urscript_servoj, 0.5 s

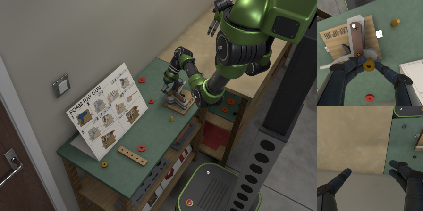R joints 27 -4 128 -32 -86 -127, 422 -460 297, 23 -11 -97, -7 99 -13, 86, tips 0 -52 145, 12 52 147, -12 51 146. L joints -43 15 73 -36 -102 -71, 454 -46 96, 0 -2 -100, 36 93 -2, 18, tips 0 18 145, 12 -16 146, -12 -18 146. Torso joints 828. Base. Camera -116 1025 1281, 35 -59 -73, -84 -54 3
servoj([0.4728, -0.0676, 2.2387, -0.5664, -1.5064, -2.2097]) # right
rq_move(80) # right
set_thumb([0.000, -0.052, 0.145]) # right
set_index([0.012, 0.052, 0.147]) # right
set_middle([-0.012, 0.051, 0.146]) # right
servoj([-0.7548, 0.2665, 1.2802, -0.6365, -1.7842, -1.2424]) # left
rq_move(218) # left
set_thumb([0.000, 0.018, 0.145]) # left
set_index([0.012, -0.016, 0.146]) # left
set_middle([-0.012, -0.018, 0.146]) # left
set_torso([0.828])
set_base([0.000, 0.000, 0.0000])

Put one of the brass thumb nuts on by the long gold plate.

servoj([0.4734, -0.0671, 2.2379, -0.5660, -1.5059, -2.2099]) # right
set_index([0.012, 0.051, 0.147]) # right
servoj([-0.7254, 0.0848, 1.5122, -0.5383, -1.1621, -2.1756]) # left
rq_move(248) # left
set_thumb([0.000, 0.006, 0.141]) # left
set_index([0.012, -0.009, 0.143]) # left
set_middle([-0.012, -0.008, 0.143]) # left
set_base([0.000, 0.000, -0.0004])
